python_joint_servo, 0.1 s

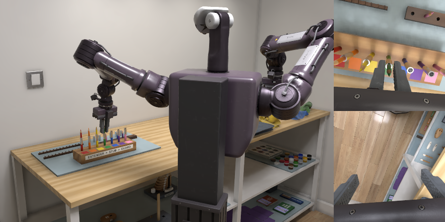R joints 142 25 -129 98 -72 44 154, 490 -148 279, 0 0 -100, 0 100 0, 110. L joints 39 129 -62 114 -60 12 -23, 239 601 132, 6 14 -99, 93 -37 0, 14. Torso joints 721. Base. Camera -1082 -291 621, 89 38 -24, 39 -92 0
right.servo_j([2.475, 0.431, -2.250, 1.702, -1.256, 0.762, 2.680])
right.gripper.move(0.110)
left.servo_j([0.686, 2.247, -1.088, 1.987, -1.043, 0.209, -0.404])
left.gripper.move(0.014)
torso.move(0.721)
base.move(0.000, 0.000, 0.000)

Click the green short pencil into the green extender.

right.servo_j([2.476, 0.434, -2.250, 1.704, -1.255, 0.761, 2.679])
left.servo_j([0.687, 2.247, -1.089, 1.989, -1.043, 0.209, -0.403])
left.gripper.move(0.020)
